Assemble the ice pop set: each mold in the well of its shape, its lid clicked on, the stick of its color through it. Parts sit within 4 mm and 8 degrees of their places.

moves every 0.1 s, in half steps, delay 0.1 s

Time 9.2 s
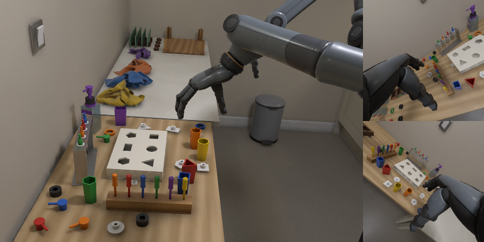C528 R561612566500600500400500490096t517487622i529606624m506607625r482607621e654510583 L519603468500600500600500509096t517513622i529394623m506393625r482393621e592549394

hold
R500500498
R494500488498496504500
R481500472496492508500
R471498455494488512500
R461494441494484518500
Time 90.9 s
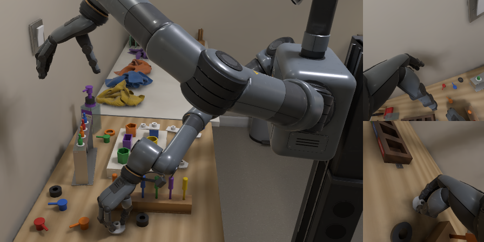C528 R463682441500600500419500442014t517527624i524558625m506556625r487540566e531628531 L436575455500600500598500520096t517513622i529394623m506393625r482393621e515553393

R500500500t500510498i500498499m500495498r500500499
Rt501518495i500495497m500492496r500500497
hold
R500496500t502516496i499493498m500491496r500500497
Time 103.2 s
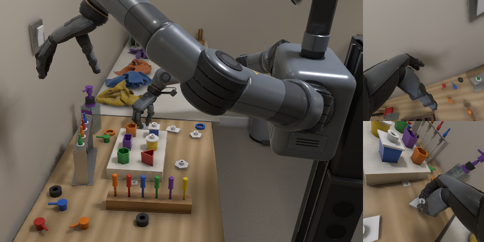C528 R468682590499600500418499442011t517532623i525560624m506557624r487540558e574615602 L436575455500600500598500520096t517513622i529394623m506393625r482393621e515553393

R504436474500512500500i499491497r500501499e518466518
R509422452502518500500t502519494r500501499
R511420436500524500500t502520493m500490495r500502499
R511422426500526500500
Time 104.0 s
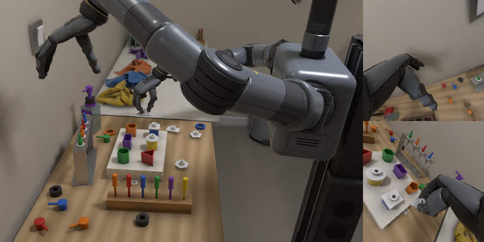C528 R471653568499600501406499467010t517532623i525561624m506557625r486543556e579605607 L436575455500600500598500520096t517513622i529394623m506393625r482393621e515553393

R514494392500524500500
R516500392500524500500
R518500392498524500500
R516500392500524500500
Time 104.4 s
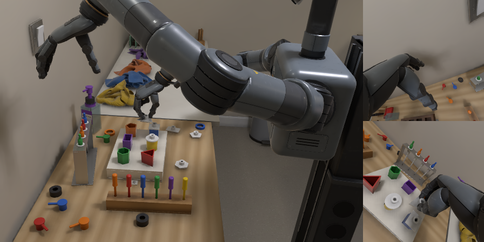C528 R475650543500600500401500487010t517532623i525561624m506557625r486543556e570617600 L436575455500600500598500520096t517513622i529394623m506393625r482393621e515553393

R516502390500524500500
R516506394500524500500
R516518404500522500500
R513530420500520500500e457532443
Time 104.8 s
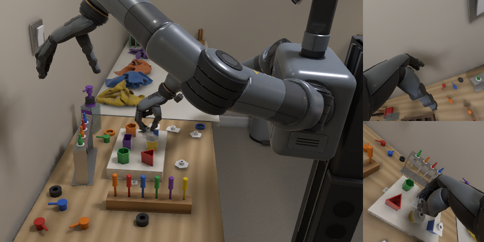C528 R479651520500600500400500505010t517532623i525561624m506557625r486543556e557627587 L436575455500600500598500520096t517513622i529394623m506393625r482393621e515553393

R509536450500514500500
R504532476500510500500
R502520492
hold
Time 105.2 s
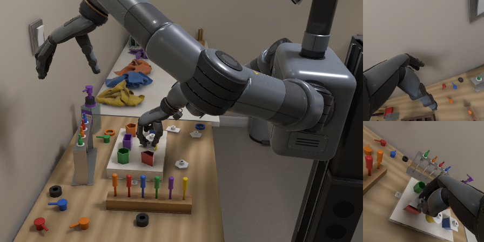C528 R480657510500600500401500515010t517532623i525561624m506557625r486543556e553630581 L436575455500600500598500520096t517513622i529394623m506393625r482393621e515553393

hold
hold
R500502502498500482500
R498506504495500470500
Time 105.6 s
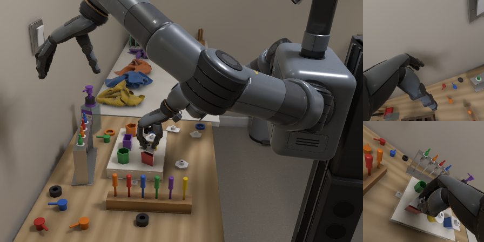C528 R481658510501600500401501516010t517532623i525561624m506557625r486543556e554631581 L436575455500600500598500520096t517513622i529394623m506393625r482393621e515553393

R498506504498498478500
R498508502
R498506500500500498500
R498504500
